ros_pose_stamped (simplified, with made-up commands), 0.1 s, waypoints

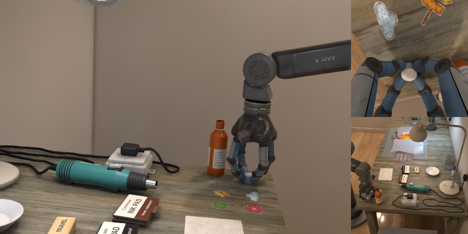R 415 -429 766, 0 0 -100, 46 -89 0, 20, tips 0 -19 145, 18 0 144, 0 17 144, -18 0 144. Camera 494 491 1116, 11 -97 -24, -99 -13 6
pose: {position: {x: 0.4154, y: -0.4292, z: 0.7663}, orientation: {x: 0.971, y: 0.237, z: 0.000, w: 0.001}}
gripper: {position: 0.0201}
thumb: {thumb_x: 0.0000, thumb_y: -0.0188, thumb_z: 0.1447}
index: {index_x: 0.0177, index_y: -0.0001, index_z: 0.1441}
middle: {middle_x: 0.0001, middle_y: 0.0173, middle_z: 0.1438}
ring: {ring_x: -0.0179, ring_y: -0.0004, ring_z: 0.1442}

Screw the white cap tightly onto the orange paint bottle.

pose: {position: {x: 0.4185, y: -0.4295, z: 0.7904}, orientation: {x: 0.971, y: 0.237, z: 0.000, w: 0.001}}
gripper: {position: 0.0059}
thumb: {thumb_x: 0.0000, thumb_y: -0.0086, thumb_z: 0.1399}
index: {index_x: 0.0023, index_y: -0.0009, index_z: 0.1363}
middle: {middle_x: -0.0001, middle_y: 0.0030, middle_z: 0.1362}
ring: {ring_x: -0.0026, ring_y: 0.0006, ring_z: 0.1356}
